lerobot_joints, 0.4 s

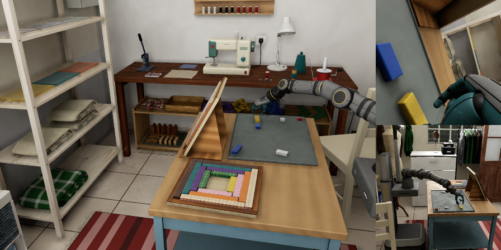R joints 54 74 20 29 8 38 -74, 548 -477 47, 12 -40 -91, 99 11 8, 17, tips 12 19 104, 13 60 105, 5 37 62. Torso joints 467. Base. Camera 539 1178 702, 21 -89 -40, -98 -21 -3
{"j1.pos": 53.7, "j2.pos": 73.5, "j3.pos": 20.2, "j4.pos": 29.3, "j5.pos": 8.3, "j6.pos": 38.3, "j7.pos": -73.5, "grip.pos": 21, "thumb_x.pos": 12.3, "thumb_y.pos": 18.6, "thumb_z.pos": 104.4, "index_x.pos": 12.6, "index_y.pos": 60.2, "index_z.pos": 105.3, "middle_x.pos": 5.1, "middle_y.pos": 36.6, "middle_z.pos": 62.0, "t1.pos": 467.4, "forward.pos": 0.0, "left.pos": 0.0, "turn_left.pos": 0.0}

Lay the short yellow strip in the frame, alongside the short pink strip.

{"j1.pos": 53.6, "j2.pos": 76.0, "j3.pos": 20.5, "j4.pos": 28.2, "j5.pos": 8.5, "j6.pos": 37.1, "j7.pos": -74.6, "grip.pos": 21, "thumb_x.pos": 12.5, "thumb_y.pos": 19.1, "thumb_z.pos": 104.4, "index_x.pos": 12.5, "index_y.pos": 59.6, "index_z.pos": 105.3, "middle_x.pos": 5.0, "middle_y.pos": 36.7, "middle_z.pos": 62.2, "t1.pos": 467.4, "forward.pos": 0.0, "left.pos": 0.2, "turn_left.pos": 0.0}
